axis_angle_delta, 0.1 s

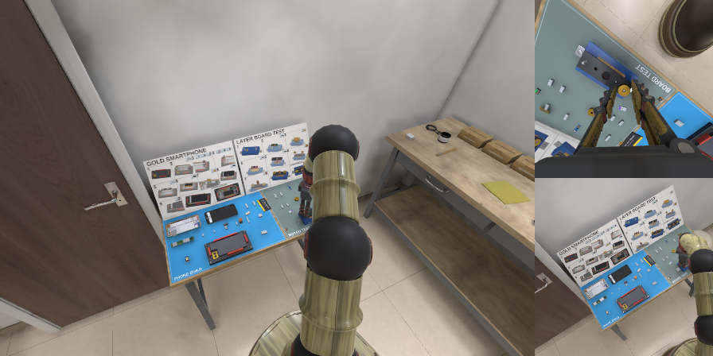R 470 -481 68, 0 -1 -100, -36 93 0, 31. Camera 40 131 992, 54 -47 -70, -65 -76 0

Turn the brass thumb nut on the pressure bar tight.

position: -0.1 0.0 0.0; rotation: -0.01 0.01 1.00 29.3
